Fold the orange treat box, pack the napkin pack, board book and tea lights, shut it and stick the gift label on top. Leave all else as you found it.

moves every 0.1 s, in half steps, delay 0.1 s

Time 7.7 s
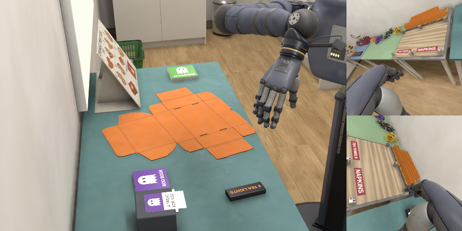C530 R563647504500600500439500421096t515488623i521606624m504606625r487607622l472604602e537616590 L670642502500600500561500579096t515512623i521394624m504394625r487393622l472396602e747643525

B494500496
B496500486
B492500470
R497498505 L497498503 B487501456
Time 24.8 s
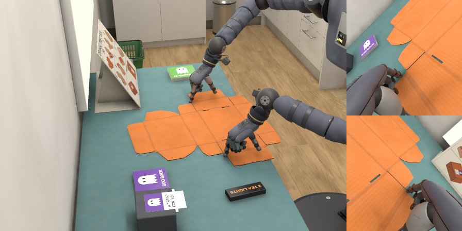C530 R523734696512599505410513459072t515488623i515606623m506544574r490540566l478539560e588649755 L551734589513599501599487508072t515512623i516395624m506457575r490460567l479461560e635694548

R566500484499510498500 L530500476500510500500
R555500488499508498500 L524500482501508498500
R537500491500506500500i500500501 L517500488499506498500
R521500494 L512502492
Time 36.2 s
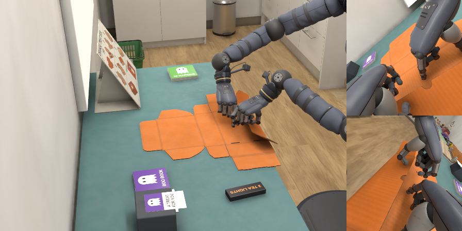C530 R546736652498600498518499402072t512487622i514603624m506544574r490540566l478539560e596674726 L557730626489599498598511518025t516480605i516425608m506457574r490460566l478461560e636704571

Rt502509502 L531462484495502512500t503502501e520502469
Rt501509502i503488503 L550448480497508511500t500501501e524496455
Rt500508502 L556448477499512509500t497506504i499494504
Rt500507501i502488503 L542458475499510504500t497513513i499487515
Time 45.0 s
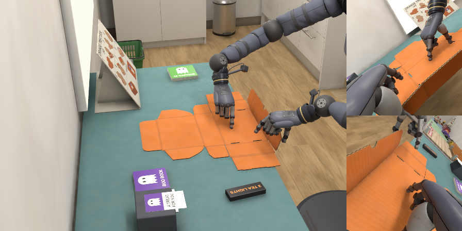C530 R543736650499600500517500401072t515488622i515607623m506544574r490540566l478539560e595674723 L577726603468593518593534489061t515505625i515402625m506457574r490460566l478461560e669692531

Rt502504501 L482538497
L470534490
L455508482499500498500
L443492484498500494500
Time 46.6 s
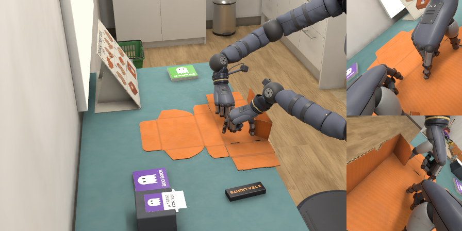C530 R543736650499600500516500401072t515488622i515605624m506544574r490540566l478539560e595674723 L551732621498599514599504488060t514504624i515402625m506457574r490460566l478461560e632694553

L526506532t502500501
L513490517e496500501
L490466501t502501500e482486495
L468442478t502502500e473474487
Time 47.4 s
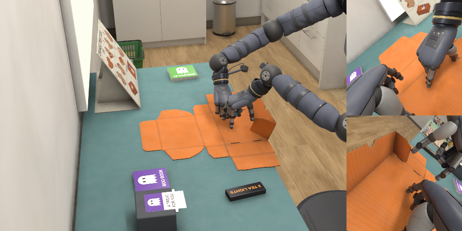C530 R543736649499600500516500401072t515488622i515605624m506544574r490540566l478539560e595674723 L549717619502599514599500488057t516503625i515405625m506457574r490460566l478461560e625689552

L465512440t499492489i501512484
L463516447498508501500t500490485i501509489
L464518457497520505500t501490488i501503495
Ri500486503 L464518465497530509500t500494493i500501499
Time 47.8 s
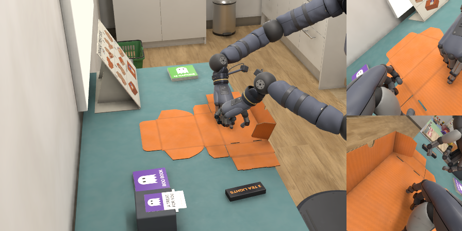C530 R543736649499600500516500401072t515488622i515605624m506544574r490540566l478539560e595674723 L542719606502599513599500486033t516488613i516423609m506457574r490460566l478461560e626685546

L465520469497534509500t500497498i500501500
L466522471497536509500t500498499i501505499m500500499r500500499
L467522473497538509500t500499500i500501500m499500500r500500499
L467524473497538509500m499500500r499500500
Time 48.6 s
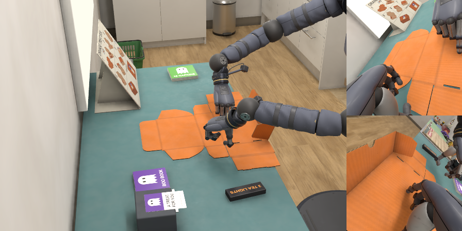C530 R543736649499600500517500401072t515488622i515605623m506544574r490540566l478539560e595674723 L529726592493599510577512438025t516481607i516425608m506457575r490460566l478461560e623679543

L484512490499516502500
L490508495498508501500
Rt502504500
hold
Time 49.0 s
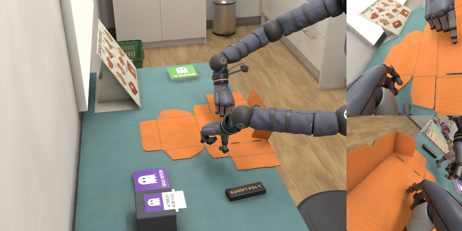C530 R543736649499600500517500401072t515488622i515605623m506544574r490540566l478539560e595674723 L526728590491599510568514428025t516481607i516425608m507457574r490460567l478461560e621679545

Rt502505501i501486504 L496504501500500500500
Rt503504501
hold
hold
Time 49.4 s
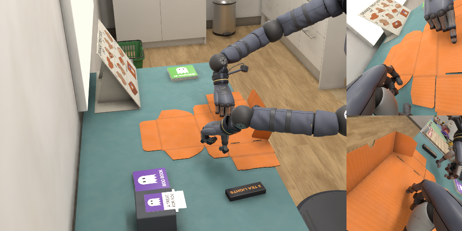C530 R543736650499600500516500401072t515487622i515605624m506544574r490540566l478539560e595674723 L527728589490599510568514428025t516481607i516425608m507457574r490460567l478461560e621679545

hold
Rt503504501 L494506502
hold
hold
L494504502
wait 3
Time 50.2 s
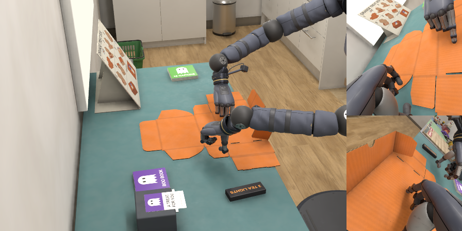C530 R543736650499600500516500401072t515488622i515605624m506544574r490540566l478539560e595674723 L526729590490599510568514428025t516481607i516425608m507457574r490460567l478461560e621679545

hold
hold
L496504501
hold
hold
hold
hold
hold
hold
Ri500486503
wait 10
L498536501
L500564500
L499560502
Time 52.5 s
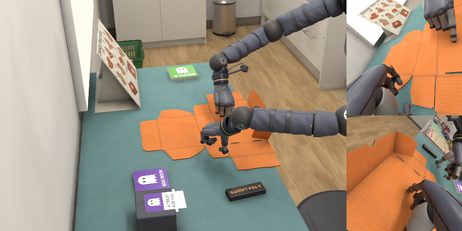C530 R543736650499600500517500401072t515488622i515605624m506544574r490540566l478539560e595674723 L527731590490599510568514428025t516481607i516425608m507457574r490460567l478461560e621680546

L496536507
L494518514
L494508521
L493504517t501501500
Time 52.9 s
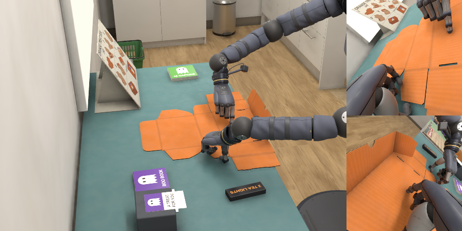C530 R543736650499600500517500401072t515488622i515605624m506544574r490540566l478539560e595674723 L527739591490599510568514428025t515481606i516425608m507457574r490460567l478461560e621683549

L493498512t502500500
R502536512 L494488514t503499500
Rt503504501 L494478514
L494466521t504498499
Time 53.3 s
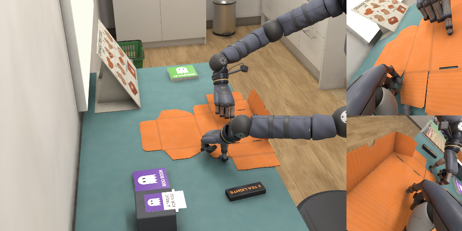C530 R543736650499600500517500401072t516487622i515605624m506544574r490540566l478539560e595674723 L527738592491599509568513428027t514483607i516425608m507457574r490460567l478461560e621682549

L492458530t505498499
L490452543t505497498e486480496
R503536511504502499500i501487503 L490454555t506497499
L488468571t506497499
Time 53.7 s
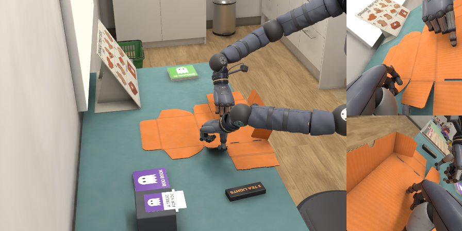C530 R543736650499600499517499401072t516487622i515604624m506544574r490540566l478539560e595674723 L526728596490599509568514428027t514483607i516425608m507457574r490460567l478461560e619679548

R501536510 L487486579
L486510584t504499500
R500536508i502487503 L487532579
L487552567t501504501
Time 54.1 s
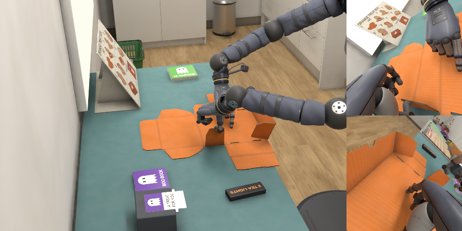C530 R543736650499600499516500401072t516487622i515604624m506544574r490540566l478539560e595674723 L523721611490599510568514428022t519477605i516425608m507457574r490460567l478461560e613677554

L487556554t499504501
L489554539
L492554528
L494542514t498501501
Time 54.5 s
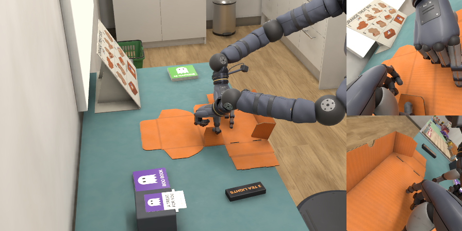C530 R543736650499600499516499401072t517487622i516604624m506544574r490540566l478539560e595674723 L522732623491599510568513428026t519481606i516425608m507457574r490460567l478461560e611681564

L495524506
L497494497
L498474486t498500500
L497454470
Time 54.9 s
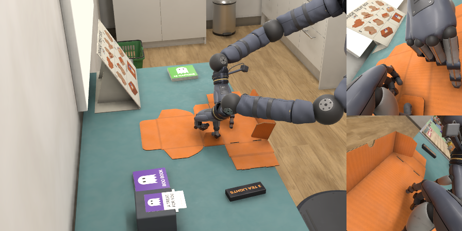C530 R543736650499600499516499401072t517487622i516604624m506544574r490540566l478539560e595674723 L522736625491599510568514428026t517482607i516425608m507457574r490460567l478461560e611682567

Ri500487503 L501444454
L505446440
Rt501505501 L505452436
L502460451e508478458
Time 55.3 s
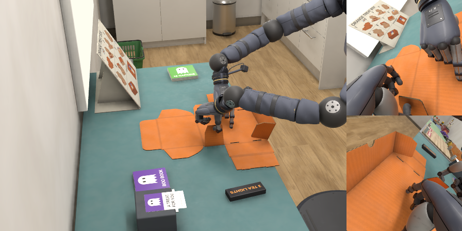C530 R543736650499600499516499401072t517487622i516604624m506544574r490540566l478539560e595674723 L523724615490599510568514428026t516482606i516425608m507457574r490460567l478461560e613679557

L505468467
L528484456
L554498436
L569506425
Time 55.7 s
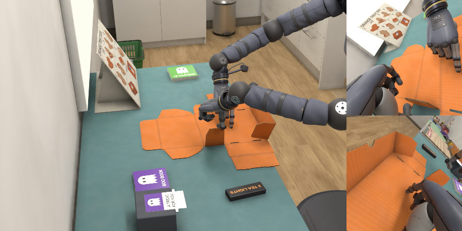C530 R543736650499600499516499401072t517487622i516604624m506544574r490540566l478539560e595674723 L527716605490599510568514428026t516482606i516425608m507457574r490460567l478461560e617676547

L573508430500498500500
L576512441503490503500
Rt501505501 L582516452507478508500
L588522461509472510500
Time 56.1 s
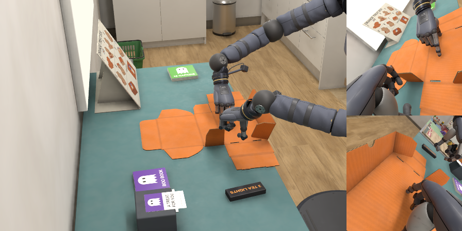C530 R543736650499600499516499401072t517487622i516604624m506544574r490540566l478539560e595674723 L544717590488599510570516431026t516482606i516425608m507457574r490460567l478461560e635677531

L592524466510472512500
Ri500487503 L591524470510472512500
Rt500505501 L589522471510472512500e613478468
L582520475509476510500e605482481
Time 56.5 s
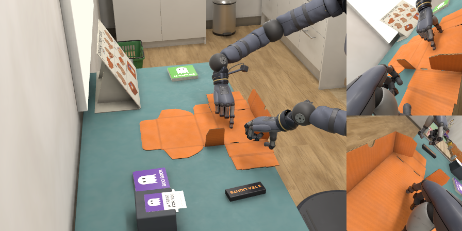C530 R543736650499600499516499401072t516487622i515604624m506544574r490540566l478539560e595674723 L565721582476596513581527449026t516482606i516425608m507457574r490460567l478461560e661675519

L571520478507480508500e595494496
L547516484504484505500e573504505
L528512489503490503500e548506508
L511510495502494501500e525504505
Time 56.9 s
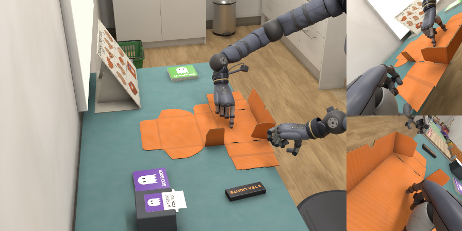C530 R543736650499600499516500401072t516487622i515604624m506544574r490540566l478539560e595674723 L580724577466593514586536464026t516482606i516425608m507457574r490460567l478461560e681672517

Le507500502
hold
hold
hold
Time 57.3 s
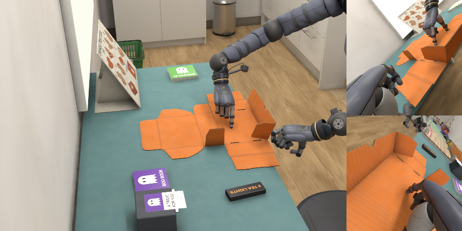C530 R543736650499600499516500401072t516487622i515604624m506544574r490540566l478539560e595674723 L582724576465593514586538466026t516482606i516425608m507457574r490460567l478461560e685673517

Ri501487503
hold
hold
hold
hold
hold
Rt500505501
hold
hold
hold
hold
hold
hold
hold
Rt499505501
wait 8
L492538502
L489574503
Rt499505501 L483582505
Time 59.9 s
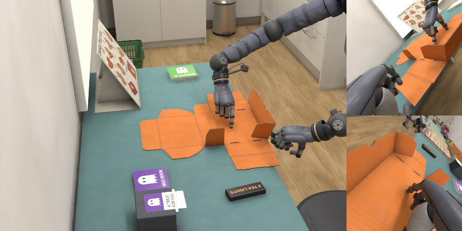C530 R543736650499600499516499401072t516487622i515604624m506544574r490540566l478539560e595674723 L582727576465593514586537466026t516482606i516425608m507457574r490460567l478461560e684675519

L474570510
L450542521
L433514527
L451492517498502499500
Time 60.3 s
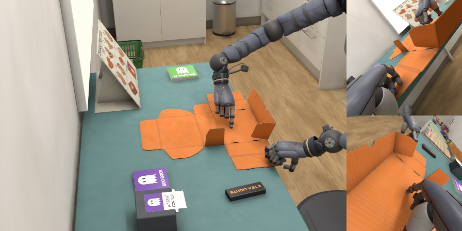C530 R543736650499600499516499401072t516487622i515604624m506544574r490540566l478539560e595674723 L576741579465593514586538466026t516482606i516425607m507457574r490460567l478461560e680685525

L480476504498504499500i500499500
Rt498505501 L492456502499510498500
L493442511499520498500t500499500
L489428526498530494500
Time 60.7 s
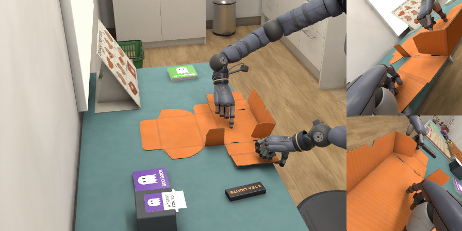C530 R543736650499600499516499401072t516487622i515604624m506544574r490540566l478539560e595674723 L571736581466593514585537462027t516482607i516425607m507457574r490460567l478461560e672683523

L488420541495536489500
L484420557492536486500
L482424572489536485500
L481436589489532485500
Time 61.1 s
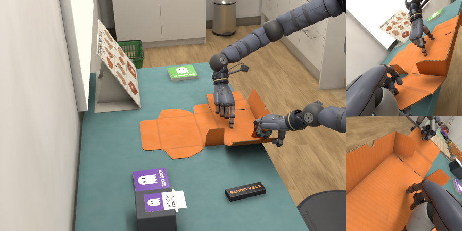C530 R543736650499600499516499401072t516487622i515604624m506544574r490540566l478539560e595674723 L569719590476595517575530441027t516482607i516424607m507457574r490460567l478461560e658667516

L480450598489524485500t501499499
L478468605490516488500
L476482599493510492500t501497498
L482494551
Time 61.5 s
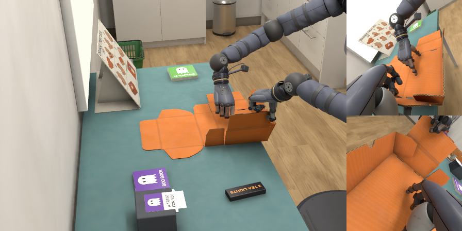C530 R543736650499600499516499401072t515487622i515604624m506544574r490540566l478539560e595674723 L567707610488599512565517426029t516484608i516424607m507457574r490459566l478461560e638670524

L494502495t501497498r500501500
L499508450502500499500t501497498
L504516430m499500500
L505528427t501499499
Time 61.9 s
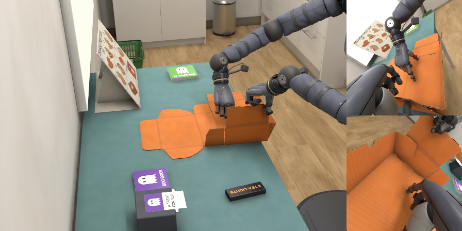C530 R543736650499600499516499401072t516487622i515604624m506544574r490540566l478539560e595674723 L567707612490599511563515424025t517481606i516424607m507456574r490460567l478461560e635670526

L504538430t500501500
L504548436t499502501
Ri502487503 L504548438t500502501r500499501
Rt498505500 L504516432t500501501
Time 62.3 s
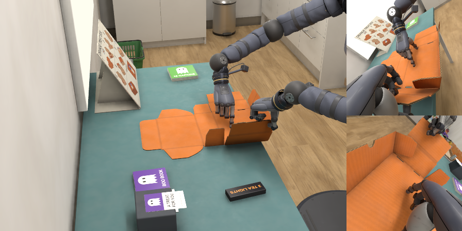C530 R543736650499600499516499401072t516487622i515604624m506544574r490540566l478539560e595674723 L569713596490599511563515424026t517481606i516424607m506456574r490460566l478461560e646667519

R501530510t497513504i501480505 L501478435t499505503i499496503
R502496514t496514504 L488458474t498509510i499488514
R502456520504502499500t496515504i501480505 L475454522t499515516i499482517
R502430527498516499500t501508502i500495501e504470555 L470452547t500523513i500478510
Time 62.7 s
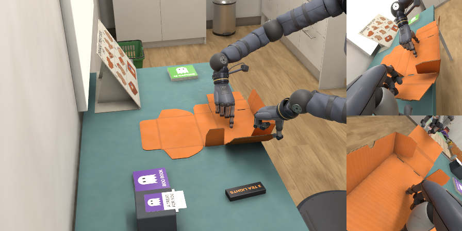C530 R544735651499600500516500401061t513494624i515596627m506544574r490540566l478539560e595674725 L569711585490599512563515424034t516486611i515418614m506456574r490459566l478461560e652661514

R507422531493532498500t503512501i500498500m500500498r500501498l501500498 L471452550t499520506
R515430537493542496500t503521500i500487500m500500497r500500497l501500497 L475458549t501512501i501491499
R518438538490548495500t501494499i499509498m500500501r500500501l501500500 L473468550498502501500t500505499
R517444541488552495500t501499499i500502499m500500499r500500499l500500499 L470484551495514497500i500499500
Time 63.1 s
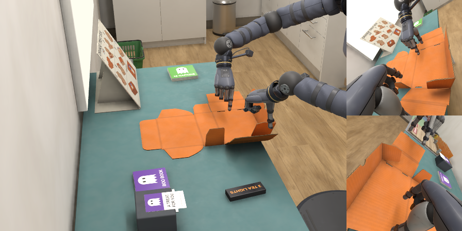C530 R545719657501600497495497400037t515511627i516582629m506544572r490540564l479539558e598668739 L563701595491599511563515424070t515510624i515396624m506456574r490459566l478461560e641663519

R517448541488552495500t500482498i500516497m500500502r500500502l500500502 L467498556492528494500
R522464544487554498500t500489498i500510498 L466510560490536495500
R530482543485554500500 L469520562488536495500
R534488544486554502500 L471524561488536495500
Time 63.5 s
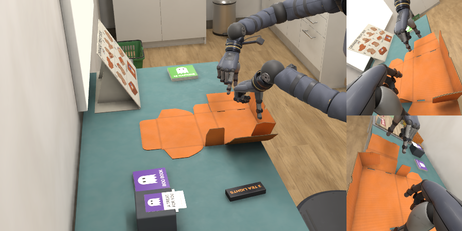C530 R549709666500599488456489411056t515499625i515596626m506543574r490540566l479539559e609664755 L556700607495600507549508413072t515512623i515394624m506456574r490459566l478461560e626665529

R537490545485554500500 L472528559491536497500
R539496547484552501500 L473536550493530498500
R539506547486550502500 L479546542495524497500
R539526540489544505500 L485556534498518499500
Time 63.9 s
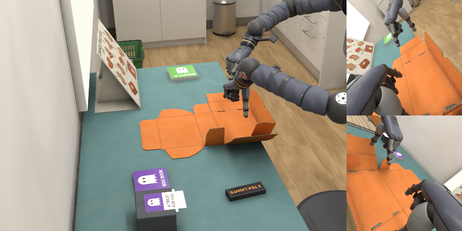C530 R557706676491597478425479437061t515496624i515598626m506544574r490540566l479539560e625662768 L550706620500600500525500403072t515512623i515395624m506456574r490459566l478461560e613667545

R537540533492534509500 L491564526498512501500e488518535
R527536521496524507500 L495568518501506502500e497520524
R516522512498514507500 L497568511501504502500
R506512506 L497564503
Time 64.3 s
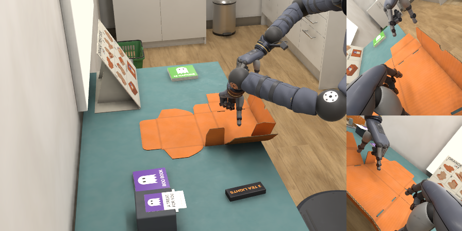C530 R564713683480595476413472461061t515495624i515598626m506544574r490540566l479539560e638665773 L547720626500600499515499401072t515512623i515395624m506456574r490459566l478461560e609671553

R502504501500502500500 L498556501
L500540500
L502526499
R500500500 L502522499
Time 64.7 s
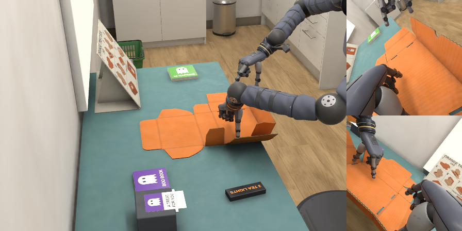C530 R565714684478594476412470463061t515495624i515598626m506544574r490540566l479539560e639666773 L547732627500600499514499401072t515512623i515395624m506456574r490459566l478461560e611676557

L500524500
L500526500
L500526500
L501526498
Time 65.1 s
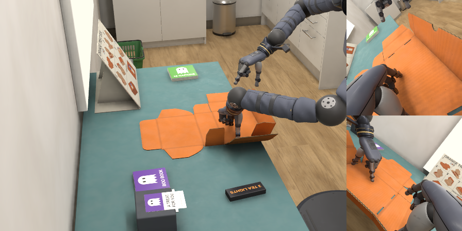C530 R565714684478594476412470463061t515495624i515598626m506544574r490540566l479539560e639665773 L547736627499600500514500401073t516513623i515394624m506456574r490459566l478461560e611677558

hold
Lt500498501
Lt500497501i500499500
hold
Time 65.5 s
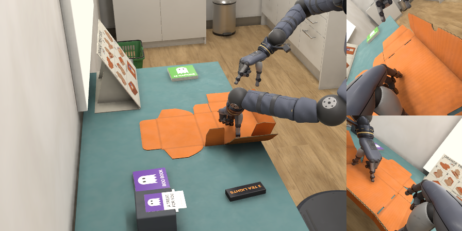C530 R566714684478594476412470463061t515495624i515598626m506544574r490540566l479539560e639666773 L547736627499600500514500401074t515514622i515395624m506456574r490459566l478461560e611678558

hold
R494502500 Lt499496501
R492504500
Li500498499
Lt499495501
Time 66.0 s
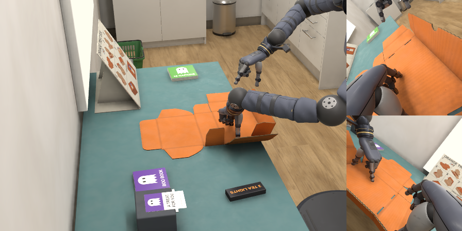C530 R565714684478594476412470463061t515495624i515598626m506544574r490540566l479539560e639666773 L547736627499600500514500401073t515514622i515395624m506456574r490459566l478461560e611678558

Lt500495502
Lt500494502
hold
Li500497499
Lt499494502
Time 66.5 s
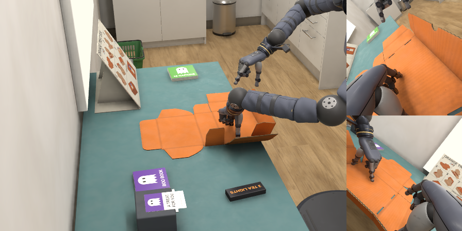C530 R565714684478594476412470463061t515495624i515598626m506544574r490540566l479539560e639666773 L547736627499600500514500401073t515514622i515395624m506456574r490459566l478461560e611678558

Lt499493502
hold
R494520500499500502500
R494554500498498507500
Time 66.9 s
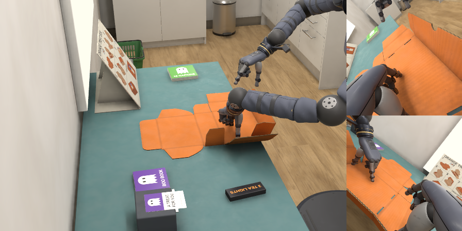C530 R565714684477594476412469463061t515495624i515598626m506544574r490540566l479539560e639666773 L547736627499600500514500401073t515513623i515394623m506456574r490459566l478461560e611678558

R492578500498498507500
R485586500e510544478
R473562502e494528481
R456520505499500498500
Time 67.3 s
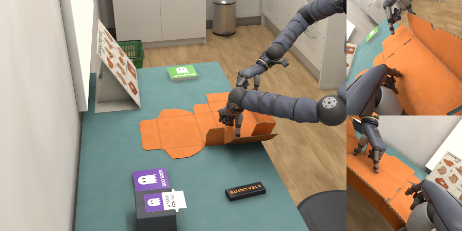C530 R564730684474593474414466463061t515495624i515598626m506544574r490540566l479539560e642674770 L547736627499600500514500401073t515513623i515393623m506456574r490459566l478461560e611678558

R442494503501500496500 Lt500493501i501500500
R437490492503500491500
R438496481505500488500
R441504470506500486500 Li500501500
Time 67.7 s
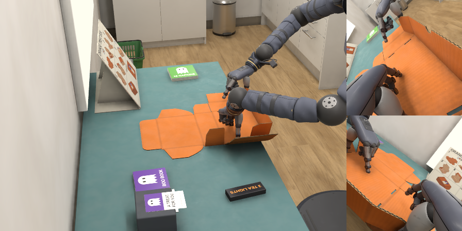C530 R552729683478594475412470462061t515495624i515598626m506544574r490540566l479539560e634674766 L547736626499600499514500401073t515512623i516393623m506456574r490459566l478461560e611677558

R448508459506500486500 Lt499495501i500502501
R458508450506500486500 Lt499496500
R468508443506500486500 Li500503501
R481508439508500485500
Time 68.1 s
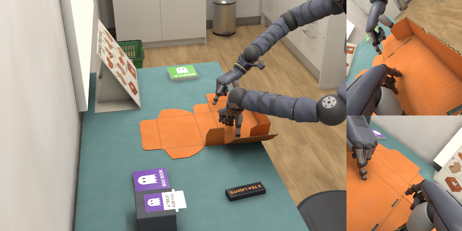C530 R543731674489597480410481461062t515494624i515598626m506544574r490540566l479539560e620675757 L547736626499600499514499401073t516512622i516393623m506456574r490459566l478461560e611677558

R496508439508500485500t500502501 Li500503501
R511508440506502486500 Lt498494501
R522506447506502486500e474508462 Lt498494502i499504502
R529506458506500486500
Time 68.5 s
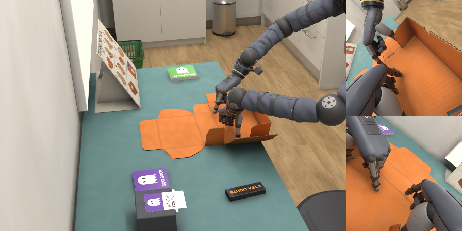C530 R544732661500599485408494461061t514495625i515598626m506544574r490540566l479539560e611679746 L547736626499600499514499401073t516513622i515393623m506456574r490459566l478461560e611677558

R532504467503500491500t502501500
R535504477501500496500 Lt498494501i500503501
R521492487
R495468497
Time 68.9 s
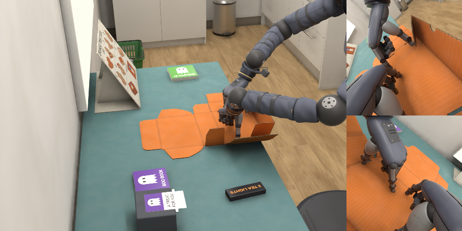C530 R552732654505599487408500460059t514497625i515598626m506544574r490540566l479539560e609680742 L547736627499600500514500401073t515514622i515395624m506456574r490459566l478461560e611678558

R466444512
R448428528t501498500
R442440543t500507500i500492500
R444474550t500510496i500489495
